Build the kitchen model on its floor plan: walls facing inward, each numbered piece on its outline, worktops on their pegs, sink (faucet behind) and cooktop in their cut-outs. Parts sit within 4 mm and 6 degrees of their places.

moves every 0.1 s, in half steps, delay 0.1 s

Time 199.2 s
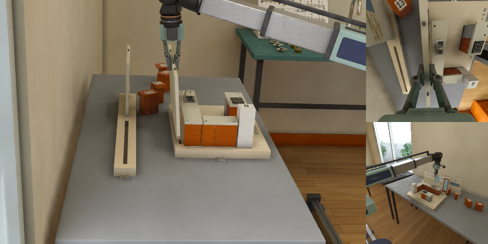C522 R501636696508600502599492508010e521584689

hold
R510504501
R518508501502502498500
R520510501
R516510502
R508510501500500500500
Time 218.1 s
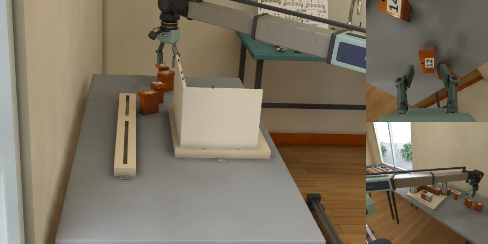C522 R495663797500600500419500559061e516607781

hold
R500504500
R500528500
R500552500
R500564500
R500560500
R500542500
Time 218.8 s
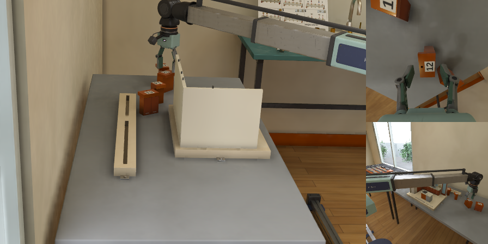C522 R495670797500600500419500559061e515615781

hold
hold
R500502500500500500460
R500500500500500500460
R500500500500500500460
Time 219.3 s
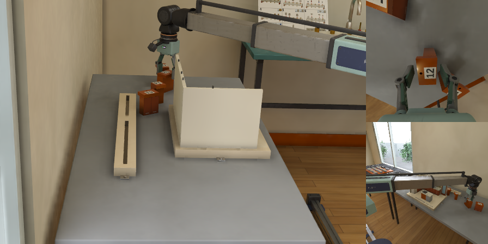C522 R495674797500600500419500559061e515617781

R500500500500500500460
R500500500500500500460
hold
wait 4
R502470498500502500500
R502438490
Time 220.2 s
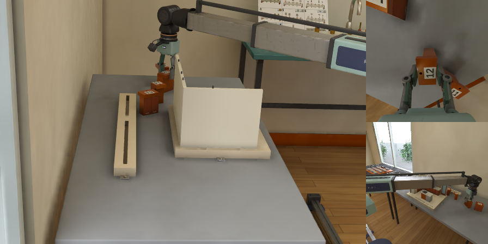C522 R495674797500600500420500559040e515617781

R507406469500506500500
R514390443500510500500
R521386420500514500500
R525384407500516500500
R525386399500518500500
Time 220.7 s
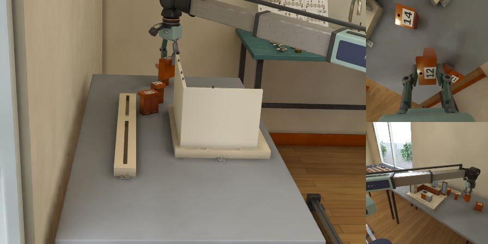C522 R498653786499600500424499565040e519598771

R525388397500518498500
R525388397500518498500
R525388397498518500500
R525388397498518500500
R527390397498518500500
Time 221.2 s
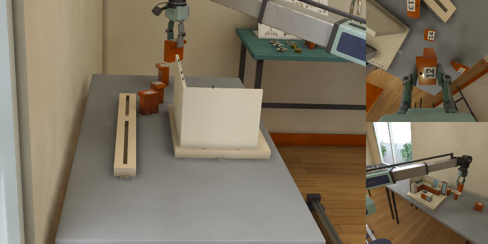C522 R503633768500600500431500573040e523583756

R528402391500520500500
R529418382500520500500
R531442370500522500500
R534464362500524500500
R537478355498526500500
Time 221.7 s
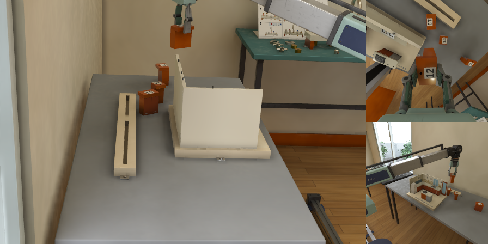C522 R509616742500600501444499583040e531566731

R539488353498526498500
R537494351498526500500
R536498349500526500500
R536504349500526500500
R539506351500526500500
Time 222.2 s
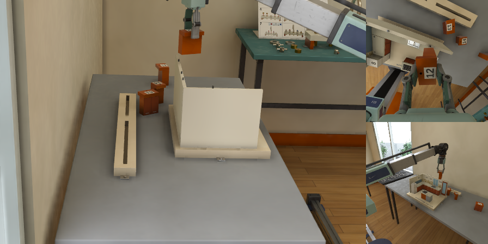C522 R516614716500600501458499591040e537565710

R539510351498526500500
R537512353498526500500
R537518353498526500500
R537524353498526498500
R537530353500526498500
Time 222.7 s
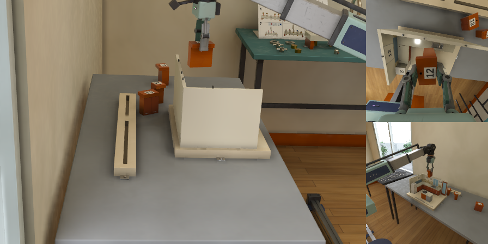C522 R523617687500600500475499597040e546567684

R535534357500526500500
R532542372500522500500
R527548395498518500500
R518556429498512500500
R512558458498508500500
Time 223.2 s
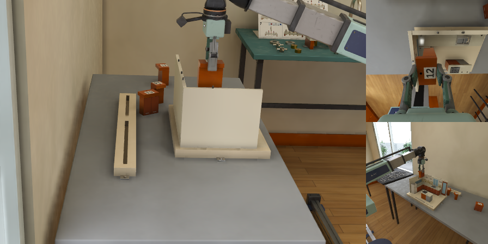C522 R530626660500600500490500600040e554576658

R505542481
R503524491
hold
hold
R500500500
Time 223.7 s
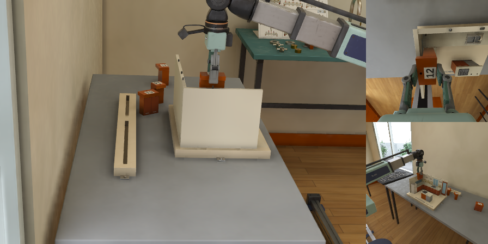C522 R530631658500600500492500600040e555581656

hold
R500502500
R501512492
R500524486
R500528486502500502500
R501526492
R501522496
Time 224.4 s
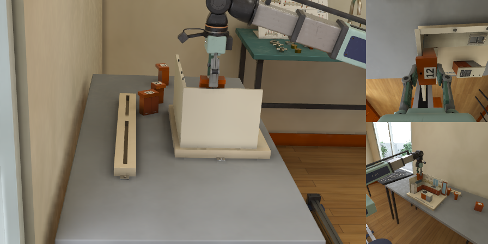C522 R530634656500600500492500600040e555583655

R500518500500500500500
R500512500
hold
hold
R500502500500500500510
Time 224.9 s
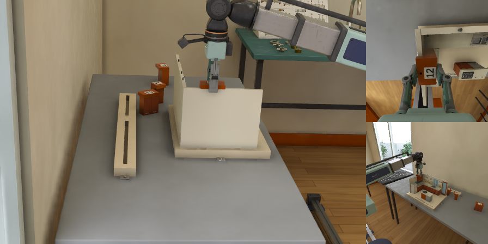C522 R531637656499600501492499600040e555586654

hold
R500502500
hold
hold
hold
R500474500
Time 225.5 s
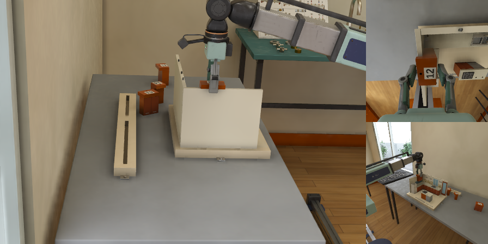C522 R531637656499600501492499600050e555586654

R499448504
R493434519500498500500
R486438541500494500500
R470458573500490500500
R460478601500486500511
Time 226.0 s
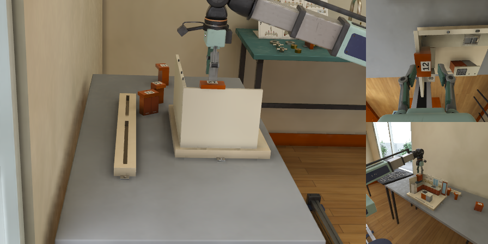C522 R529627661499600501490499599050e553577659

R451494622500484500500
R447502633500482500500
R446506639500480500500
R446508639500480500500
R446508641500480500500
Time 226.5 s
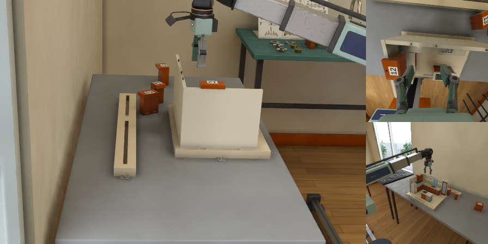C522 R519627683499600500479500598061e545577676

R446506639502482500500
R444506640502482500500
R444506640502482500500
R446506639500480500500
R446506639500480500500
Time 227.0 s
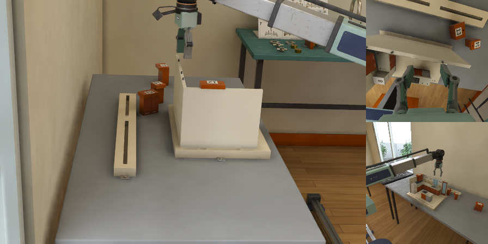C522 R507628714500600500466500594061e530577705

R446506641500480500500
R446508641502482500500
R446512639502482500500
R447516635502482500500
R453532622500484500500
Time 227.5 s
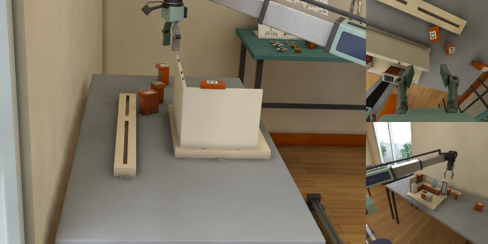C522 R498630738500600500455500589061e521578725

R459552603500486500500
R468582582500488500500
R473608565
R481626551502494500500
R486628541502494502500
